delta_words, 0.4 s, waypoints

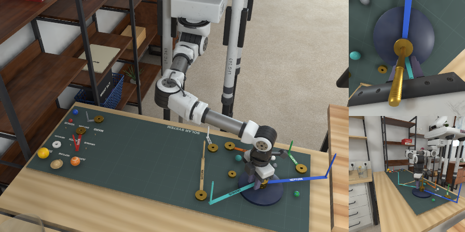R 286 1029 800, 0 100 0, 44 0 -90, 24. Base. Camera 1086, 0 66 75, 100 0 0

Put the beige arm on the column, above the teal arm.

R left 9 up 101 away 1 cw 6 B500500500
